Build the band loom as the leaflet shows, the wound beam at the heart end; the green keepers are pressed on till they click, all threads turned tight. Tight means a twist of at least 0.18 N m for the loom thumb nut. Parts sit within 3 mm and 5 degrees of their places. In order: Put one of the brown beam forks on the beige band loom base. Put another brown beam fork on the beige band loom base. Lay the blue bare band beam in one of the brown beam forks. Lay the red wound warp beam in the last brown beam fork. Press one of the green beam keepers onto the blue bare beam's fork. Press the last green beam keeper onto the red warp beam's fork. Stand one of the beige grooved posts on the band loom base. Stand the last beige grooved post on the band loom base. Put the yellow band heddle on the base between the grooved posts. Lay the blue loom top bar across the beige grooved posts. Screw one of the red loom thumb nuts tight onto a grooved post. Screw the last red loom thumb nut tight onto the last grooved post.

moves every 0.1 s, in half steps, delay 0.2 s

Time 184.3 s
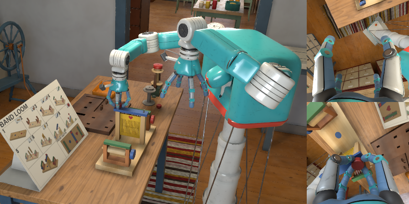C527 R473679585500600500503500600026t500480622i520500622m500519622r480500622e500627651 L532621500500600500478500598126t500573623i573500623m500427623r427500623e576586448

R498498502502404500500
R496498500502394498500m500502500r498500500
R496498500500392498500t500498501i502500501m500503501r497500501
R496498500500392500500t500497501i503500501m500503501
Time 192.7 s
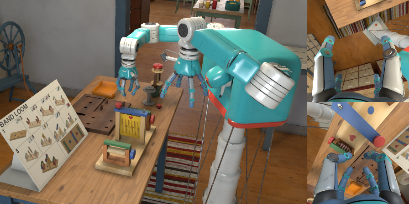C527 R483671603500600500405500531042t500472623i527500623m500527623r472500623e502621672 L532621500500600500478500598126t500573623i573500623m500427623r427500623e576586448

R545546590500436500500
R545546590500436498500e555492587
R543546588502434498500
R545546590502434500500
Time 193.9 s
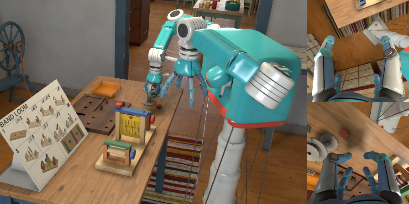C527 R514700661500600500461500408042t500473623i527500623m500527623r472500623e540614720 L532621500500600500478500598126t500573623i573500623m500427623r427500623e576586448

R518552544502468500500
R511538529500480500500
R506522516500490498500
R501510508500496498500
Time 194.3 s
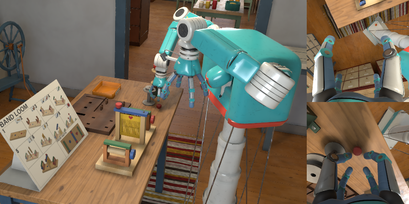C527 R522712675500600500495500400042t500473623i527500623m500527623r472500623e547612723 L532621500500600500478500598126t500573623i573500623m500427623r427500623e576586448

R498504502500498500500
hold
R498498500
hold
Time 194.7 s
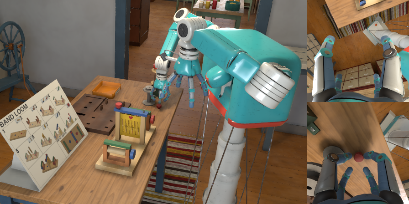C527 R523716677500600500500500400042t500473623i527500623m500527623r472500623e548614723 L532621500500600500478500598126t500573623i573500623m500427623r427500623e576586448

R496500500
R496512496
R495522492
R498528496
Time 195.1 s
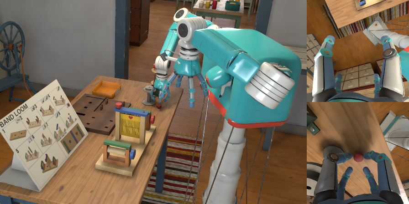C527 R523716677500600500500500400042t500473623i527500623m500527623r472500623e548614723 L532621500500600500478500598126t500573623i573500623m500427623r427500623e576586448

R498528498
R498526500
R498522500
R496514502
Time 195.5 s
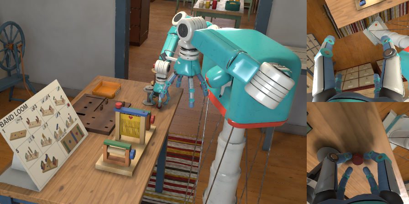C527 R523721676500600500500500400042t500473623i527500623m500527623r472500623e546619723 L532621500500600500478500598126t500573623i573500623m500427623r427500623e576586448

R496504502
hold
R498498500
Rt500504500i497500500m500496500r504500500
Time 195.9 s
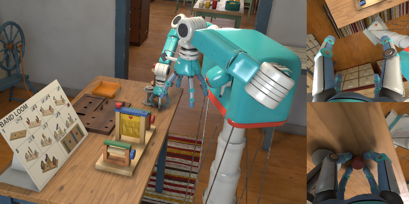C527 R523725676500600500500500400042t500473623i527500623m500527623r472500623e545621722 L532621500500600500478500598126t500573623i573500623m500427623r427500623e576586448

Rt500509500i492500500m500492500r508500500
Rt500511496i484500494m500484494r516500494
Rt500502500i498500500m500497500r503500500
Rt500503501i497500501m500497501r504500501
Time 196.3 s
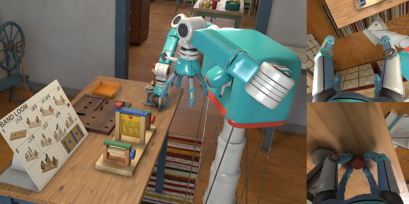C527 R523724676500600500500500400035t500476623i525500623m500525623r475500623e545621722 L532621500500600500478500598126t500573623i573500623m500427623r427500623e576586448

Rt500510496i485500494m500485493r515500493
Rt500527483i464500474m500464473r536500473
Rt500534472i457500456m500457455r543500455
Rt500529477i460500464m500460464r539500464
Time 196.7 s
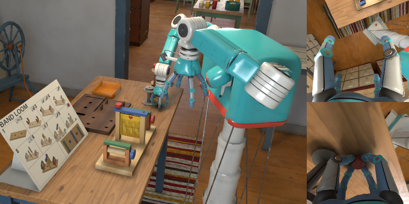C527 R523724676500600500500500400023t500482623i519500622m500518623r482500623e545621722 L532621500500600500478500598126t500573623i573500623m500427623r427500623e576586448

R498494502t500528479i462500467m500462467r537500467
R498484500t500527480i463500468m500463469r537500469
R497460490500492500500m500462468r537500468
R500438478500482500500
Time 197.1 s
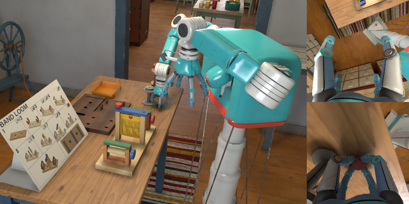C527 R523724676500600500500500400020t500484621i517500621m500517621r484500621e545621722 L532621500500600500478500598126t500573623i573500623m500427623r427500623e576586448

R502426458502466500500
R502424438500450500500
R501438426500440498500e466492485
R500454420500436498500
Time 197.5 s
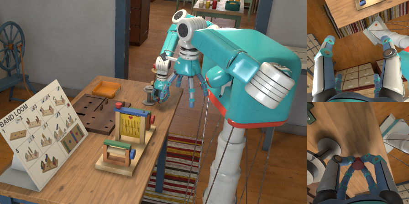C527 R523712671500600500514500401020t500484621i517500621m500517621r484500621e545615722 L532621500500600500478500598126t500573623i573500623m500427623r427500623e576586448

R500460418500434500500
R498462418500434500500
R494462418500436500500
R492462418500434498500
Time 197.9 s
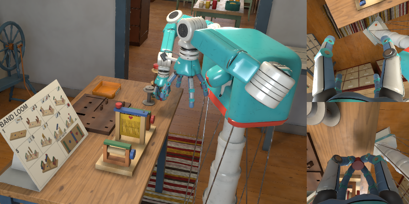C527 R524701653500600500558500419020t500484621i517500621m500517621r484500621e536617717 L532621500500600500478500598126t500573623i573500623m500427623r427500623e576586448

R492462420502434498500
R488464423502436500500
R484464421500436500500
R482462421500434500500
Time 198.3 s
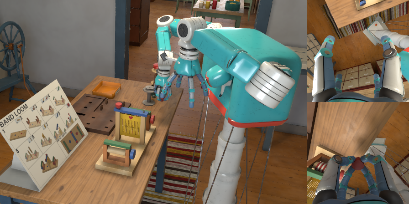C527 R523694638500600500587500451020t500484621i517500621m500517621r484500621e522621705 L532621500500600500478500598126t500573623i573500623m500427623r427500623e576586448

R479462424500434500500i462500467
R475462424500434498500
R473462424500434498500
R471462426500434500500
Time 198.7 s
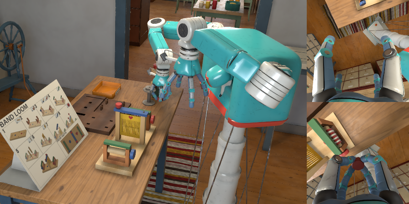C527 R519685618499600501600500505020t500484621i517500621m500517621r484500621e510620689 L532621500500600500478500598126t500573623i573500623m500427623r427500623e576586448

R467462427498434500500
R465462427498434500500
R463462427500434500500
R461464427500434500500
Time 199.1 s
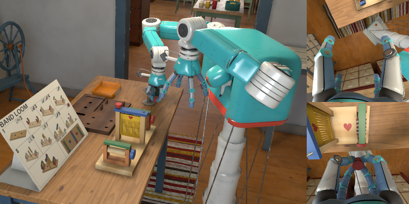C527 R513677602500600500585500553020t500484621i517500621m500517621r484500621e502616673 L532621500500600500478500598126t500573623i573500623m500427623r427500623e576586448

R461470429500436500500
R462476435500440500500
R469488453500454500500
R479498470500470500500
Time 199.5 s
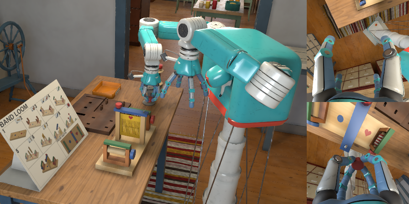C527 R505670585500600500550500587020t500484621i517500621m500517621r484500621e499612657 L532621500500600500478500598126t500573623i573500623m500427623r427500623e576586448

R489506487
R494510497498496502500
R496512502
R496508502500500500500
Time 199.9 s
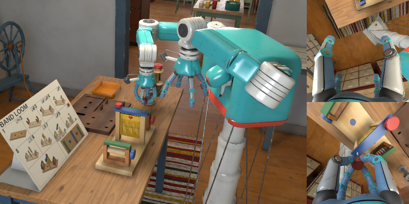C527 R501669578500600500528500596020t500484621i517500621m500517621r484500621e499612649 L532621500500600500478500598126t500573623i573500623m500427623r427500623e576586448

R498504502
R498502502
R496502502
hold
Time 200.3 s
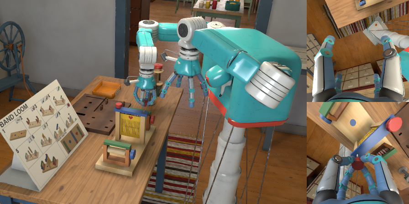C527 R501671578500600500527500596020t500484621i517500621m500517621r484500621e499613649 L532621500500600500478500598126t500573623i573500623m500427623r427500623e576586448

Ri462500466r537500469
hold
hold
R498510500500500498500e500500498
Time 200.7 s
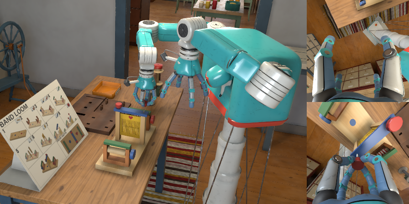C527 R501671578500600500527500596020t500484621i517500621m500517621r484500621e499614650 L532621500500600500478500598126t500573623i573500623m500427623r427500623e576586448

R496520500e500504500
R496520500500498498500
R496516502
R498514502
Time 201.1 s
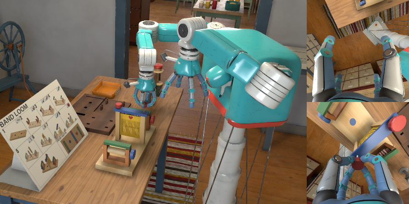C527 R501673578500600500527500596020t500484621i517500621m500517621r484500621e499614649 L532621500500600500478500598126t500573623i573500623m500427623r427500623e576586448

R498510500
R496506500
hold
hold
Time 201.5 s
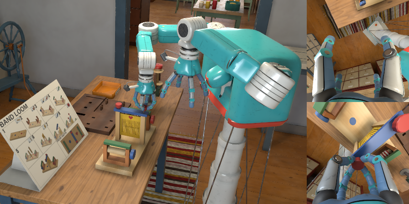C527 R501676578501600500526500596020t500484621i517500621m500517621r484500621e499616649 L532621500500600500478500598126t500573623i573500623m500427623r427500623e576586448

hold
R498506500
R498512500500504500500
R498510502500524500500
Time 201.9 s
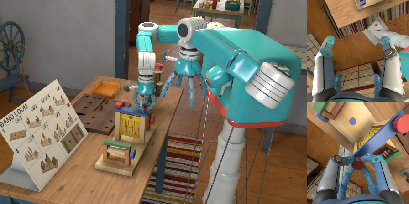C527 R501677578501600500526500596020t500484621i517500621m500517621r484500621e499616649 L532621500500600500478500598126t500573623i573500623m500427623r427500623e576586448

R498506502500548500500
R496506502500574498500
R496506502500594498500
R496506502500602500500t500528479
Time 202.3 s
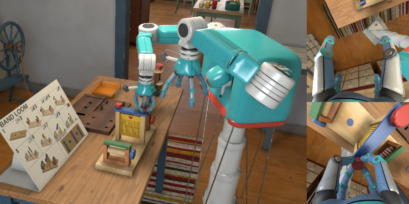C527 R501678578500600500543500590020t500484621i517500621m500517621r484500621e499617649 L532621500500600500478500598126t500573623i573500623m500427623r427500623e576586448

R498506502502606500500e500502500
R498506502502606498500
R496506502500604498500
R496506502500606500500
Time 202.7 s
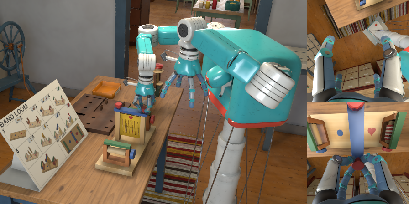C527 R501678578501600500593500538020t500484621i517500621m500517621r484500621e499618649 L532621500500600500478500598126t500573623i573500623m500427623r427500623e576586448

R498506502502606500500
R498506500500604498500
R496506502500606498500
R496506504500606500500e500504504
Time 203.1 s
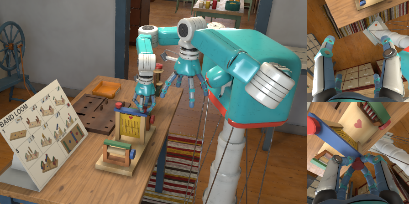C527 R501678578501600500593499462020t500484621i517500621m500517621r484500621e499620649 L532621500500600500478500598126t500573623i573500623m500427623r427500623e576586448

R498506502502604500500
R498506502500604498500
R496506502500606498500
R496506502500606500500i462501465r537501469
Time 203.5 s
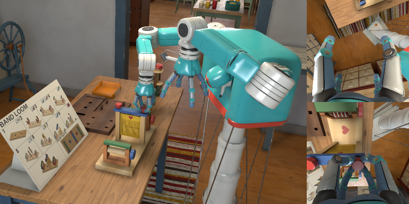C527 R501678578501600500539500408020t500484621i517500621m500517621r484500621e500621649 L532621500500600500478500598126t500573623i573500623m500427623r427500623e576586448

R496506500500604500500
R498506502500606498500e500504504
R496506502500606498500
R496506502500604500500
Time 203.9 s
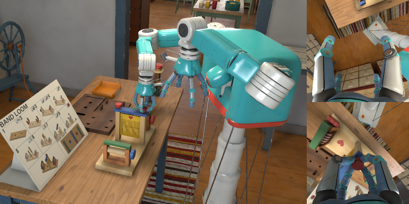C527 R501678578501600500463500407020t500484621i517500621m500517621r483500621e500624650 L532621500500600500478500598126t500573623i573500623m500427623r427500623e576586448

R496506502500604500500
R496506502500606500500
R496506502500606498500
R498506502500606498500
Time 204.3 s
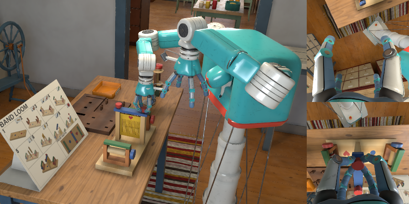C527 R501678578501600499408500460020t500484621i517500621m500517621r483500621e500625650 L532621500500600500478500598126t500573623i573500623m500427623r427500623e576586448

R498506502502606500500
R496506502502604500500
R496506502500604500500
R496506502500606500500e502510504
